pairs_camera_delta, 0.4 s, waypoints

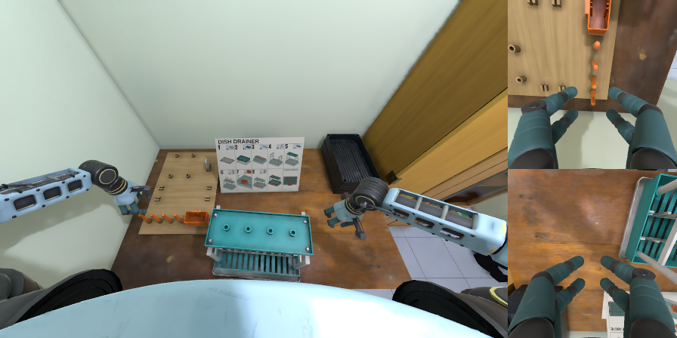R 307 190 630, 0 56 83, -100 5 -3, 22, tips 19 -19 131, 19 19 131, -19 19 131, -19 -19 131. L -442 138 666, 1 57 82, 6 82 -57, 41, tips 19 29 131, 19 -28 131, -19 -29 131, -19 29 131. Base. Camera 836, 0 -57 -82

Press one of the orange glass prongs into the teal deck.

R: position x=+0 y=+0 z=+0 grip=+1 thumb thumb_x=+0 thumb_y=+0 thumb_z=-1 index index_x=+0 index_y=+1 index_z=+0 middle middle_x=+0 middle_y=+0 middle_z=+0 ring ring_x=+0 ring_y=-1 ring_z=+0 | L: position x=-79 y=+39 z=+45 rotation rx=+0.1 ry=+1.2 rz=+2.6 grip=+1 thumb thumb_x=+0 thumb_y=+0 thumb_z=+0 index index_x=+0 index_y=+0 index_z=+0 middle middle_x=+0 middle_y=+0 middle_z=+0 ring ring_x=+0 ring_y=+0 ring_z=+0 | base forward=+0 left=+0 turn_left=+0.0
